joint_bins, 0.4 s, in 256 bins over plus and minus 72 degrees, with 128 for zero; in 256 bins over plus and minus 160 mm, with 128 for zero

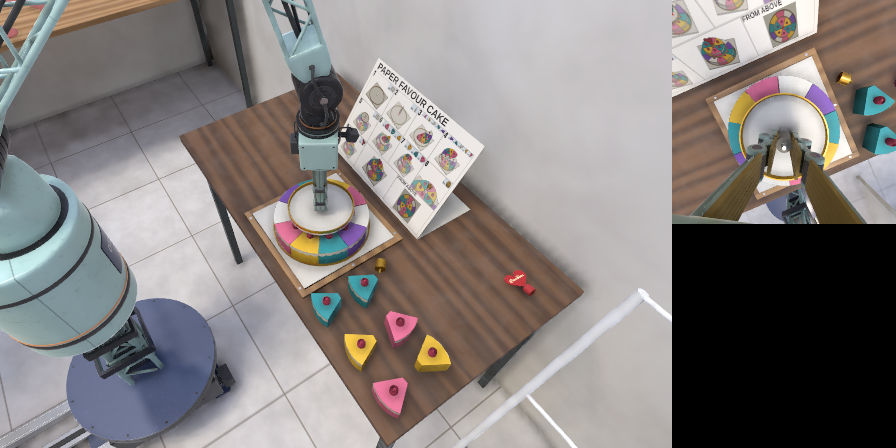R joints 18 42 123 1 15 14, 629 -188 124, 0 0 -100, -54 -84 0, 22. Torso joints 201. Base. Camera 265 -797 971, 33 49 -80, 83 -56 0

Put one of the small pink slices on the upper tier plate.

128 128 128 128 128 128 54 128 128 128 128
